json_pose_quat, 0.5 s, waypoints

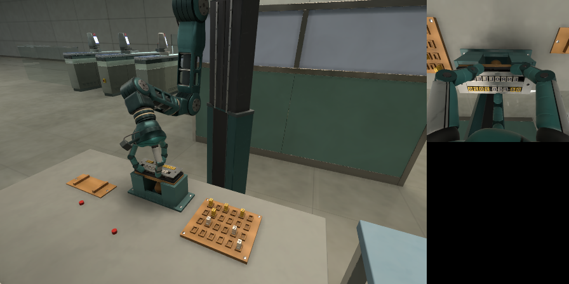R 344 184 119, 0 1 -100, 1 -100 -1, 65, tips 0 -38 151, 30 18 151, -43 25 153. Base. Camera 526 756 486, -53 -73 -43, -81 58 2
{"arm": {"position": [0.344, 0.184, 0.119], "rotation": [0.003, -1.000, -0.005, 0.000], "gripper": 0.065, "thumb": [0.000, -0.038, 0.151], "index": [0.030, 0.018, 0.151], "middle": [-0.043, 0.025, 0.153]}, "base": [0.000, 0.000, 0.000]}

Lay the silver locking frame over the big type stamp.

{"arm": {"position": [0.344, 0.184, 0.113], "gripper": 0.050, "thumb": [0.000, -0.033, 0.151], "index": [0.022, 0.013, 0.149], "middle": [-0.026, 0.015, 0.150]}}
